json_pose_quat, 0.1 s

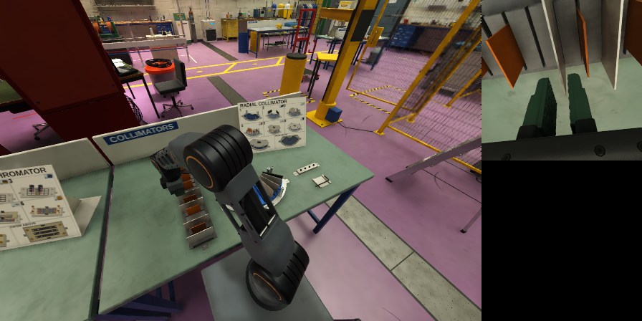R 483 187 99, 1 0 -100, -100 2 -1, 16. Base. Camera 13 130 674, 63 -32 -71, -45 -89 0
{"arm": {"position": [0.483, 0.187, 0.099], "rotation": [0.003, -0.698, 0.716, -0.003], "gripper": 0.016}, "base": [0.000, 0.000, 0.000]}

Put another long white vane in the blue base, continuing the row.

{"arm": {"position": [0.482, 0.186, 0.085], "rotation": [0.002, -0.698, 0.716, 0.001]}}
